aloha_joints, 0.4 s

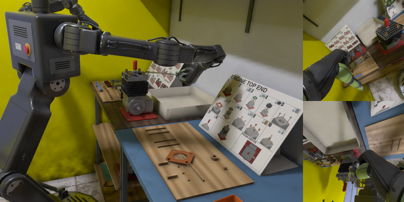R joints 81 54 -85 49 133 -98 85, 517 -331 242, -8 99 -11, -12 -12 -99, 0, tips 16 43 123, 17 53 125, 7 45 63, -10 43 55, -22 42 51. L joints 106 63 -78 134 87 -78 46, 378 167 356, 0 1 -100, -89 46 1, 72, tips 15 12 123, 15 -105 124, 6 -44 75, -10 -40 66, -21 -39 60. Torso joints 470. Base. Camera -491 -1045 559, 71 61 -35, 67 -74 4
[1.842, 1.106, -1.354, 2.330, 1.519, -1.364, 0.806, 0.75, 0.015, 0.012, 0.123, 0.015, -0.105, 0.124, 0.006, -0.044, 0.075, -0.010, -0.040, 0.066, -0.021, -0.039, 0.060, 1.410, 0.950, -1.479, 0.862, 2.319, -1.703, 1.486, 0.00, 0.016, 0.043, 0.123, 0.017, 0.053, 0.125, 0.007, 0.045, 0.063, -0.010, 0.043, 0.055, -0.022, 0.042, 0.051, 0.470, 0.000, 0.000, 0.000]

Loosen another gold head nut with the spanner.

[1.843, 1.107, -1.352, 2.334, 1.520, -1.364, 0.807, 0.75, 0.015, 0.012, 0.123, 0.015, -0.106, 0.124, 0.006, -0.043, 0.075, -0.010, -0.040, 0.066, -0.021, -0.039, 0.061, 1.439, 1.186, -1.440, 1.220, 2.329, -1.521, 1.769, 0.00, 0.024, 0.076, 0.104, 0.022, 0.027, 0.111, 0.007, 0.045, 0.062, -0.010, 0.043, 0.055, -0.022, 0.042, 0.051, 0.470, 0.000, 0.000, 0.000]
